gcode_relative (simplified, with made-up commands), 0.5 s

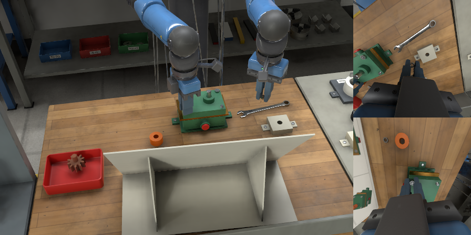R 543 -33 87, 0 0 -100, -93 -37 0, 12. L 525 187 107, 0 0 -100, 52 86 0, 12. Base. Camera 1353 -45 839, -72 -1 -70, 2 100 -4

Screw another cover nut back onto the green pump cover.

T1 G91 G1 X-0.8 Y0.3 Z-0.1 A0.0 B-0.2 C-49.9 S0.1
T2 G91 G1 X0.0 Y0.0 Z0.0 A0.0 B0.0 C0.0 S0.3
